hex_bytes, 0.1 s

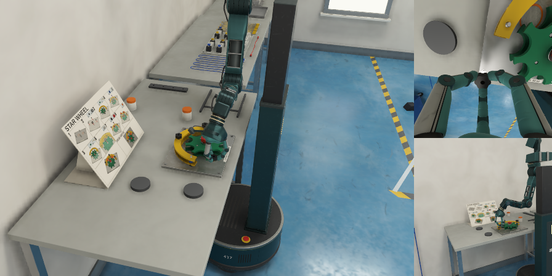R 48 955 1285, 0 100 0, 57 0 82, 22, tips 0 -19 152, 16 9 152, -17 10 152. Base. Camera 1053, 1 56 83, 100 -2 0

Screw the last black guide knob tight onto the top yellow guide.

80C7FD801800800800F4F800800800800800800800800800802800763
